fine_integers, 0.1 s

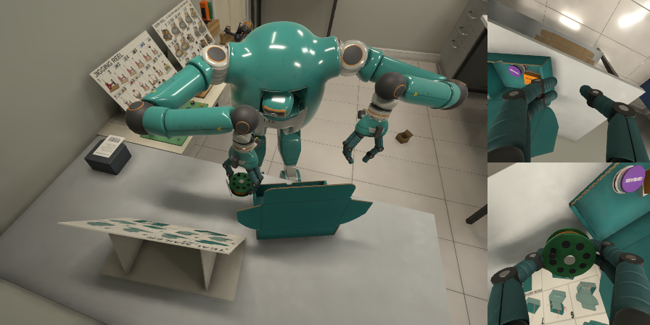R 437 -162 934, 11 -8 -99, 59 81 0, 60, tips 0 -40 145, 12 36 147, -12 39 146. L 381 213 956, 21 -13 -97, 2 99 -13, 34, tips 0 26 145, 12 -25 147, -12 -25 146. Base. Camera 894 -148 1580, -64 -1 -77, 4 100 -4
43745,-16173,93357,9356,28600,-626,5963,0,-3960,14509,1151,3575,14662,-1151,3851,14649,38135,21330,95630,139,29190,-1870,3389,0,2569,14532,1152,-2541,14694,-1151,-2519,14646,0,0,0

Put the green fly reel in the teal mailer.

45960,-9925,92257,8608,28818,-443,4467,0,-1960,14194,1152,1705,14254,-1152,2213,14426,38134,21337,95641,141,29188,-1896,3376,0,2559,14491,1151,-2505,14686,-1151,-2570,14638,0,19,-1
